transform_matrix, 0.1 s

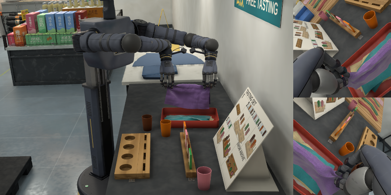R 448 33 190, -1 2 -100, 68 -73 -2, 0, tips 16 36 124, 21 51 126, 6 47 117, -12 52 122, -28 54 109. L 603 140 189, -1 2 -100, -43 90 2, 0, tips 13 -43 124, 22 -53 126, 5 -53 114, -12 -58 122, -28 -60 109. Base. Camera 1511 -1399 785, -61 71 -35, 77 64 -4
right matrix: 0.728 0.685 -0.010 0.448 0.685 -0.728 0.020 0.033 0.006 -0.022 -1.000 0.190; gripper: 0.000; thumb: 0.016 0.036 0.124; index: 0.021 0.051 0.126; middle: 0.006 0.047 0.117; ring: -0.012 0.052 0.122; little: -0.028 0.054 0.109
left matrix: -0.904 -0.428 -0.013 0.603 -0.428 0.904 0.021 0.140 0.003 0.025 -1.000 0.189; gripper: 0.000; thumb: 0.013 -0.043 0.124; index: 0.022 -0.053 0.126; middle: 0.005 -0.053 0.114; ring: -0.012 -0.058 0.122; little: -0.028 -0.060 0.109
base: 0.000 0.000 0.000

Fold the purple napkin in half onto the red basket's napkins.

right matrix: 0.729 0.683 -0.047 0.446 0.685 -0.726 0.062 0.036 0.008 -0.078 -0.997 0.182; thumb: 0.017 0.052 0.118; index: 0.020 0.039 0.121; middle: 0.005 0.043 0.115; ring: -0.012 0.053 0.122
left matrix: -0.903 -0.426 -0.050 0.602 -0.428 0.901 0.063 0.143 0.018 0.078 -0.997 0.182; thumb: 0.017 -0.060 0.117; index: 0.020 -0.041 0.122; middle: 0.005 -0.048 0.112; little: -0.028 -0.061 0.109
